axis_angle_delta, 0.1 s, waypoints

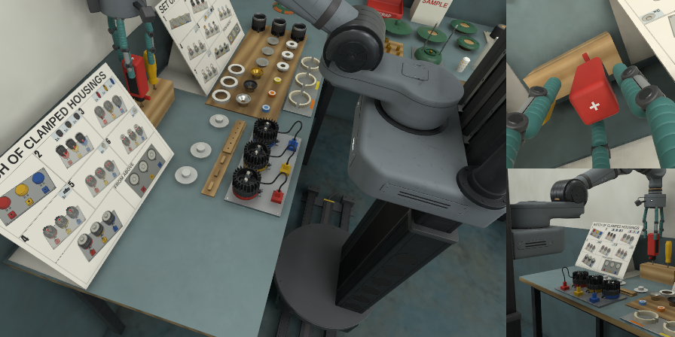R 712 -18 1013, 0 0 -100, -30 96 0, 68. Base. Camera 275 607 1521, 10 -62 -78, -96 -27 10

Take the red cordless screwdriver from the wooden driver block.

position: 0.0 0.1 -3.9; rotation: -0.39 -0.29 -0.87 0.5
base: 0.0 0.1 0.0
